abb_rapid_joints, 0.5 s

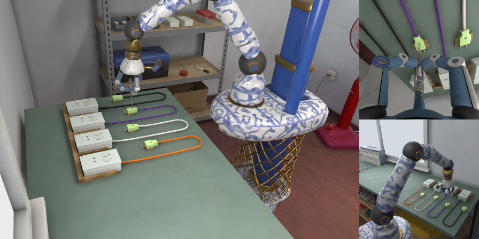R joints 25 28 16 97 -11 53 -42, 539 -119 95, 7 -4 -100, 80 60 3, 7, tips 0 -11 131, 9 7 131, -11 7 131. Torso joints 429. Base. Camera 831 964 686, -36 -76 -54, -92 40 5
MoveAbsJ [25.4,27.7,16.0,96.6,-10.9,52.8,-42.3], vmax, fine, tool0;
g_MoveTo 7.5;
Set_thumb [0.0,-11.1,131.2];
Set_index [8.7,6.6,130.8];
Set_middle [-10.9,7.4,130.6];
Set_torso [429.5];
Set_base [0.0,0.0,0.0];

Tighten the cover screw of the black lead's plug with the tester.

MoveAbsJ [23.9,28.0,14.4,96.2,-10.7,52.8,-36.8], vmax, fine, tool0;
g_MoveTo 0.0;
Set_thumb [-1.0,-1.1,125.1];
Set_index [-8.2,1.5,118.9];
Set_middle [11.9,-4.8,105.8];
Set_base [0.0,0.1,0.0];
